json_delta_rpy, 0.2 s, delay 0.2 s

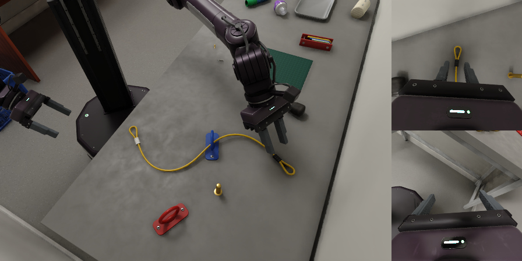R 398 -103 771, 37 68 -64, 93 -21 32, 110. L 728 458 854, 53 20 -82, 34 -94 0, 36. Camera 1005 190 1419, -55 13 -82, 29 95 -5

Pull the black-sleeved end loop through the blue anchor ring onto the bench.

{"left": {"position": {"x": -22.3, "y": -7.3, "z": 30.0}, "rotation": {"roll": 1.9, "pitch": -5.7, "yaw": 0.0}, "grip": 0.55}}
